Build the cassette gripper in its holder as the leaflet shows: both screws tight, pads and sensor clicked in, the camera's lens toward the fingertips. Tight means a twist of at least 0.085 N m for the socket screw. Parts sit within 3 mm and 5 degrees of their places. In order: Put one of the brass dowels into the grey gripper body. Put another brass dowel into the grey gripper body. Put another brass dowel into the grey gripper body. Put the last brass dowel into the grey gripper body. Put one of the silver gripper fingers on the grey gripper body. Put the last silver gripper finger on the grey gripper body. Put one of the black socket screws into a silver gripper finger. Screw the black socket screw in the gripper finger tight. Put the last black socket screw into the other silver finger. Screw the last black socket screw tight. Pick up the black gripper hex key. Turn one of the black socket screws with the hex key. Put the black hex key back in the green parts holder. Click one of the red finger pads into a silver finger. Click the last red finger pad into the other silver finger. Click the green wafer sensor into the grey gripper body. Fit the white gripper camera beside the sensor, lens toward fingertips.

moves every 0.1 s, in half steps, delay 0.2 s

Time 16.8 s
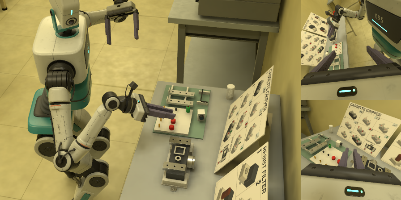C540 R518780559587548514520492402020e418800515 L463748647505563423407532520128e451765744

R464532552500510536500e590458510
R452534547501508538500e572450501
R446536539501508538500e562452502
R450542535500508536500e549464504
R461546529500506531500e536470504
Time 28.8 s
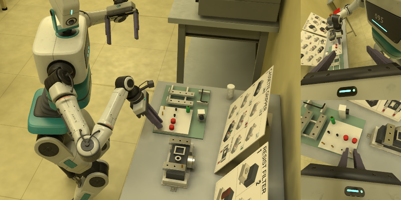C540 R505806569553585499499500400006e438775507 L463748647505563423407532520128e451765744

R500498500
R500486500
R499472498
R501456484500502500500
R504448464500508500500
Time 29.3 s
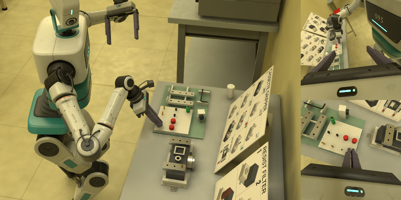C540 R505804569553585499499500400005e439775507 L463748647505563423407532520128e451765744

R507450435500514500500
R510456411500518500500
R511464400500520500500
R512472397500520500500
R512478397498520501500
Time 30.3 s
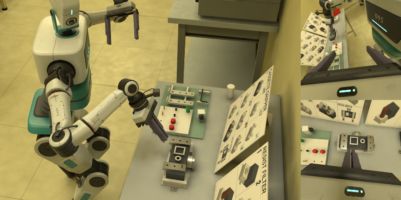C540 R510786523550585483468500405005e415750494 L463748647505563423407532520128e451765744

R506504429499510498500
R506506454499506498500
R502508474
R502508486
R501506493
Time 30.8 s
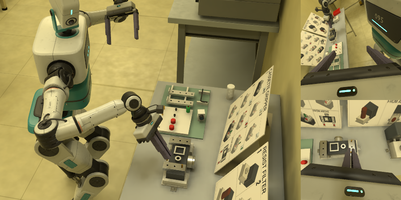C540 R512787504548585479459500409005e409740493 L463748647505563423407532520128e451765744

hold
R500502500
hold
hold
hold
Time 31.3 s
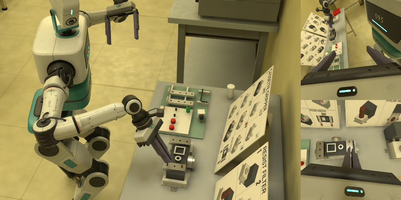C540 R512788502548585478459500409005e408740493 L463748647505563423407532520128e451765744

hold
R500502500
R500504500
R500506500
R500510500
R500512500
R500512500
R500512500
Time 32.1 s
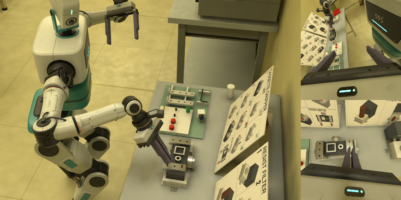C540 R512790502549585478459500409005e408739493 L463748647505563423407532520128e451765744

R500510500
R500510500
R500510500
hold
hold
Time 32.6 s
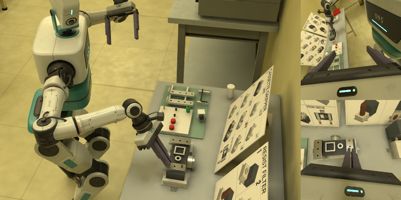C540 R512793502548585478459500409005e408739493 L463748647505563423407532520128e451765744

R500500500500500500515
hold
hold
hold
hold
R496486505
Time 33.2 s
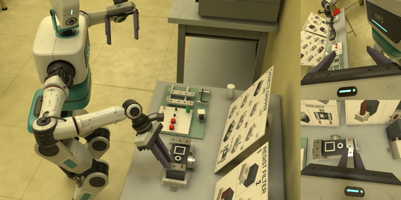C540 R512793502549585478459500409020e408739493 L463748647505563423407532520128e451765744

R488470511500498500500
R484470538500492500500
R483478572500484500500
R486490595500478500500
R489498605500476500500
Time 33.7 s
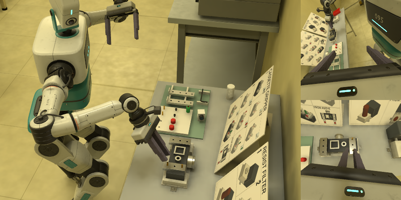C540 R509787511550585481465500406020e406737493 L463748647505563423407532520128e451765744

R491502608500476500500
R491504608500476500500
R491506608500476500500e565582513
R492510607500476500500
R492512607500476500500
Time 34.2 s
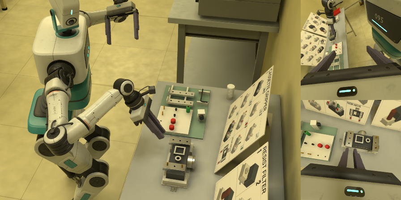C540 R506788541554584493487500401020e420755495 L463748647505563423407532520128e451765744

R492514607500476500500
R495516608500478500500
R497518607503480501500
R500524601503482501500e565530552
R503528593500484500500e557514545
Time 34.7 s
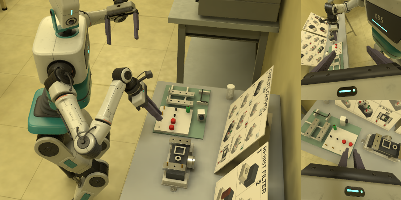C540 R504792571554584505509500400020e442771507 L463748647505563423407532520128e451765744

R503526571500490500500e541510535
R505524545
R506518524502498499500
R504514512
R503510505
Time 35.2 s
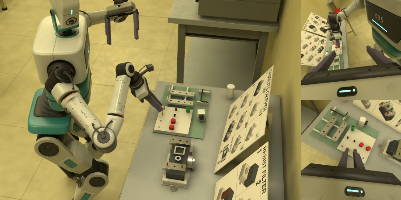C540 R506798588554584509517500401020e452775517 L463748647505563423407532520128e451765744

R503506501
hold
R500500500
hold
hold
hold
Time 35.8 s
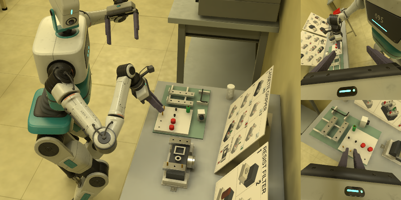C540 R506800588554584509517500401020e452776517 L463748647505563423407532520128e451765744

R505512502
R513526503
R513528503
R510522502
R505512502
R503506501
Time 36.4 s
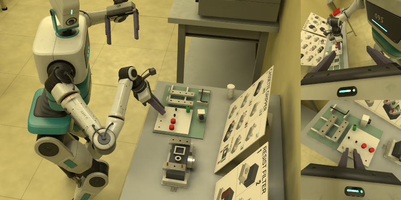C540 R508805589553584509517500401020e451778517 L463748647505563423407532520128e451765744

hold
hold
R500500500500500500480
hold
hold
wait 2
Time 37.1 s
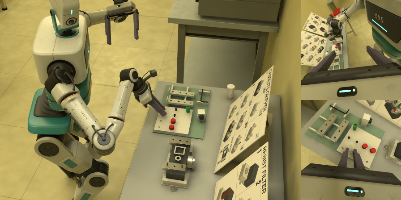C540 R509806589554584509517500401020e450778517 L463748647505563423407532520128e451765744

R500500500
R500498500
R500486500
R502472499
R505460488500502500500
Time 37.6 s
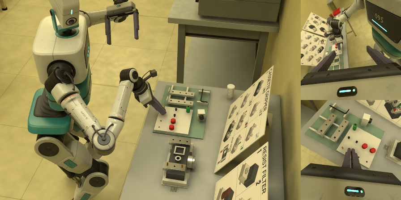C540 R509805589554584509517500401004e451778517 L463748647505563423407532520128e451765744

R511452474500506500500
R521450449500510500500
R531454425498514501500
R537462415500516500500
R540470412500516500500
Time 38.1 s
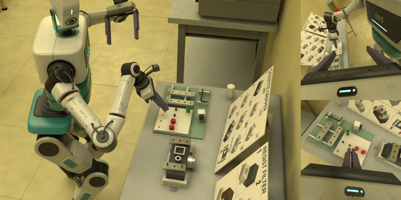C540 R514792578554584505510500401004e451771514 L463748647505563423407532520128e451765744

R540476407499516498500
R540482407499516498500
R540488407500516500500
R538490408500516500500
R537496415499514498500
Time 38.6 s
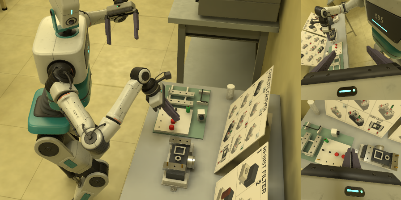C540 R524786553554584498495500400004e443765506 L463748647505563423407532520128e451765744

R533500424497512499500
R523504445497508499500
R516506465499504498500
R508508480
R503508489
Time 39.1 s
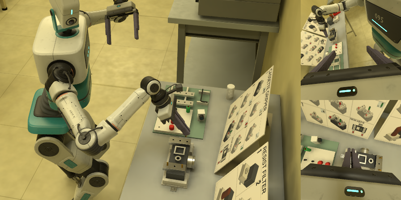C540 R532786535554584492486500401004e439763504 L463748647505563423407532520128e451765744

R502506495
R501504497
hold
hold
hold
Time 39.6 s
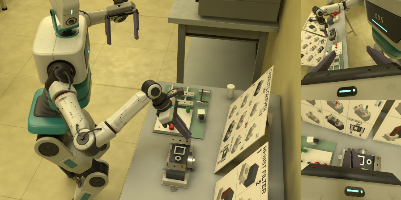C540 R533788533554584492486500401004e438763503 L463748647505563423407532520128e451765744

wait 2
R500502500
R500504500
R500508500
R500510500
R498510501
R498512501
R500512500
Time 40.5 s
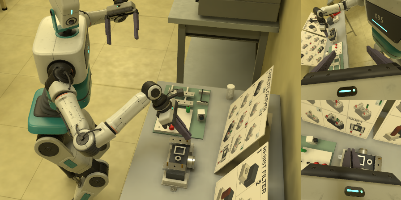C540 R533790533554584492486500401004e438764503 L463748647505563423407532520128e451765744

R500512500
R500510500
R500510500
hold
hold
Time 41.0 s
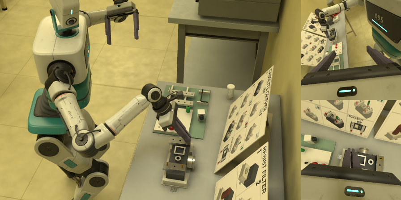C540 R533793533554584492486500401004e437765503 L463748647505563423407532520128e451765744

R500502500500500500516
hold
hold
hold
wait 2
R500498500
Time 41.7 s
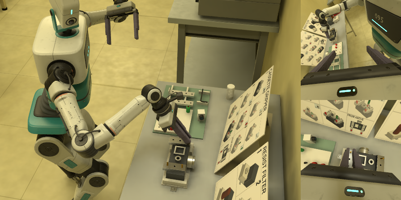C540 R533793533554584492486500401020e436765502 L463748647505563423407532520128e451765744

R494484501
R487470505
R474470529500494500500
R464478561500488500500
R459488582500484500500
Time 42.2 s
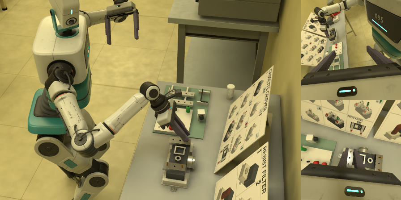C540 R529788536554584493488500401020e436763502 L463748647505563423407532520128e451765744

R460496593500480500500
R461504594500480500500
R462508596501480502500
R463510598501480502500
R465512597502482499500
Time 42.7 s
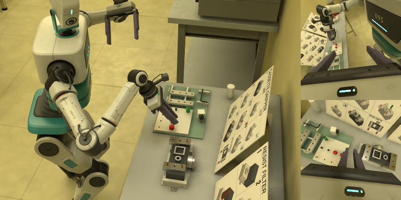C540 R518788561555584503505499400020e442766506 L463748647505563423407532520128e451765744

R466518596500482500500
R466522596501482502500
R473524591501484502500
R480528583500488500500
R487528563502492499500
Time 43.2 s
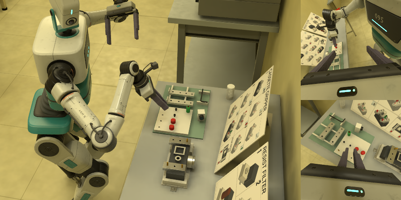C540 R509793588554584512522500402020e454773517 L463748647505563423407532520128e451765744

R495526539
R499520521
R503514510
R504508503
R501506502
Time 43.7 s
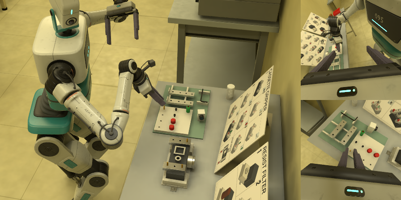C540 R508799598554583514525500403020e457777523 L463748647505563423407532520128e451765744

hold
hold
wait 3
R507514501
R512526501
R513528500
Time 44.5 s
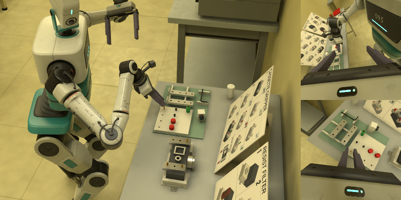C540 R508800598554583514525500403020e457778523 L463748647505563423407532520128e451765744

R511522503
R506514503
R503504501500498500500
hold
R500500500
